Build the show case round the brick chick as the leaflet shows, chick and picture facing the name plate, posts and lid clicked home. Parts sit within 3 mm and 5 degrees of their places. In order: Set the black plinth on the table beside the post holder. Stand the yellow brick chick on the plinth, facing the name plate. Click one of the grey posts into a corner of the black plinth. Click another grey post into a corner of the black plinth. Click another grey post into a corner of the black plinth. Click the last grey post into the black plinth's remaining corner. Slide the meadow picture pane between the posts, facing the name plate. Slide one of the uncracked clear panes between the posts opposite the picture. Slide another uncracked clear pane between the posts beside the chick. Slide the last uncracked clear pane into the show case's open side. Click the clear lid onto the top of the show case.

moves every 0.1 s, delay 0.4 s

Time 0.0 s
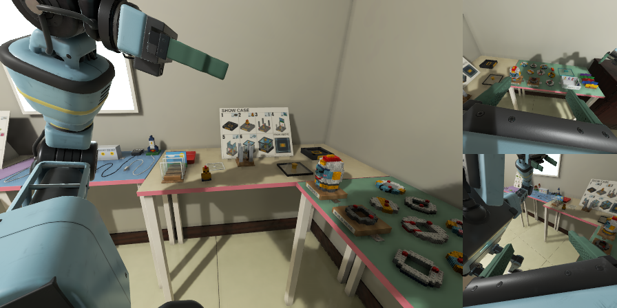C521 R573517250427536558555481581110e601540155 L496494331592535517513513402110e409539343 E559521

hold
R500498500 L500498500
R499493500e500501505 L499494500e498494499
R498487499e500499508 L498488499e496488498
R499483499e498494508 L498482499e496482497
R500479500e498489509 L499478499e495478497
R500474500500500499500e497485510 L500474500e495474496
R500477500e497485508 L500477500500500499500e495476496
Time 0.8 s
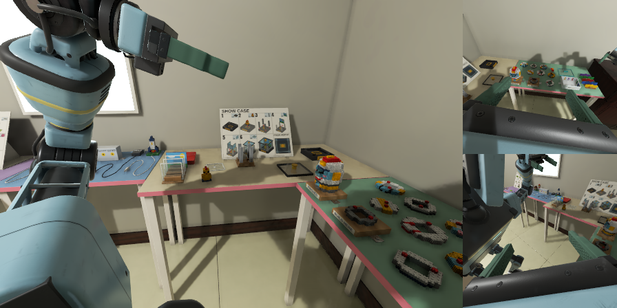C521 R573516251427536558555481581110e602542157 L497494331592535517513513402110e409539343 E559521

R500479500e497484505 L500479500e495478497
R500480500e497483504 L500479500e496478497
R500481500e497485503 L500481501e497479497
R500482500e497486503 L500483501e497481498
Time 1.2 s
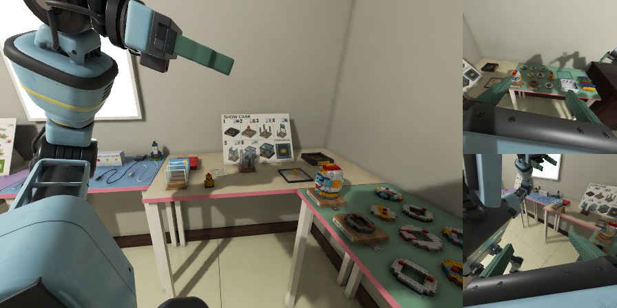C521 R575515252427537558555480581110e603545163 L499493332592535517513513402110e410537343 E559521

R500481500e497484503 L500481500e497479498
R500478501e497481504 L500478500e496476497
R500478500e497481504 L500478500e496475497
R500477500e497481504 L500477500e496475497
